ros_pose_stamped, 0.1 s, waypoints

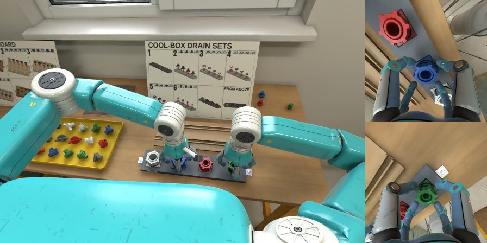R 321 -243 45, 1 0 -100, -99 10 -1, 52, tips 0 -32 123, 33 0 123, 0 32 123, -32 0 124. L 334 -59 43, 0 -1 -100, -99 -17 1, 59, tips 0 36 123, 36 0 123, 0 -37 123, -36 0 123. Base. Camera 33 -142 630, 62 11 -78, 8 -99 -8
right_pose: {position: {x: 0.3213, y: -0.2432, z: 0.0453}, orientation: {x: -0.671, y: 0.742, z: -0.005, w: 0.004}}
right_gripper: {position: 0.0515}
right_thumb: {thumb_x: 0.0000, thumb_y: -0.0324, thumb_z: 0.1230}
right_index: {index_x: 0.0325, index_y: 0.0000, index_z: 0.1231}
right_middle: {middle_x: 0.0000, middle_y: 0.0325, middle_z: 0.1229}
right_ring: {ring_x: -0.0323, ring_y: 0.0000, ring_z: 0.1236}
left_pose: {position: {x: 0.3343, y: -0.0590, z: 0.0432}, orientation: {x: 0.766, y: -0.643, z: 0.000, w: 0.003}}
left_gripper: {position: 0.0594}
left_thumb: {thumb_x: 0.0000, thumb_y: 0.0362, thumb_z: 0.1228}
left_index: {index_x: 0.0360, index_y: 0.0000, index_z: 0.1231}
left_middle: {middle_x: 0.0000, middle_y: -0.0366, middle_z: 0.1227}
left_ring: {ring_x: -0.0362, ring_y: 0.0000, ring_z: 0.1231}
base: {forward: 0.0000, left: 0.0000, turn_left: 0.000}

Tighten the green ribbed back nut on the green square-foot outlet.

right_pose: {position: {x: 0.3207, y: -0.2425, z: 0.0451}, orientation: {x: -0.891, y: 0.453, z: -0.006, w: 0.000}}
right_gripper: {position: 0.0526}
right_thumb: {thumb_x: 0.0000, thumb_y: -0.0316, thumb_z: 0.1233}
right_index: {index_x: 0.0324, index_y: 0.0000, index_z: 0.1232}
right_middle: {middle_x: 0.0000, middle_y: 0.0327, middle_z: 0.1236}
right_ring: {ring_x: -0.0318, ring_y: 0.0000, ring_z: 0.1227}
left_pose: {position: {x: 0.3346, y: -0.0597, z: 0.0434}, orientation: {x: 0.937, y: -0.349, z: 0.000, w: 0.003}}
left_gripper: {position: 0.0593}
left_thumb: {thumb_x: 0.0000, thumb_y: 0.0365, thumb_z: 0.1228}
left_index: {index_x: 0.0364, index_y: 0.0000, index_z: 0.1231}
left_middle: {middle_x: 0.0000, middle_y: -0.0367, middle_z: 0.1227}
left_ring: {ring_x: -0.0362, ring_y: 0.0000, ring_z: 0.1229}
base: {forward: 0.0001, left: 0.0000, turn_left: -0.001}
